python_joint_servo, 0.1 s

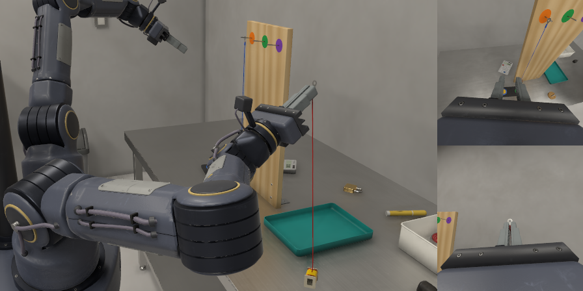R joints 51 61 73 123 145 61 -63, 553 -130 1219, 82 28 50, 26 -96 11, 3. L joints 63 18 19 62 32 64 106, 495 590 1205, 78 -18 -59, -22 -98 0, 23. Torso joints 540. Camera 89 -909 1433, 32 88 -35, 94 -33 1
right.servo_j([0.898, 1.066, 1.279, 2.153, 2.537, 1.056, -1.106])
right.gripper.move(0.003)
left.servo_j([1.106, 0.318, 0.327, 1.080, 0.551, 1.116, 1.844])
left.gripper.move(0.023)
torso.move(0.540)

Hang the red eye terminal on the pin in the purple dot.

right.servo_j([0.844, 1.078, 1.315, 2.148, 2.605, 1.157, -1.129])
right.gripper.move(0.000)
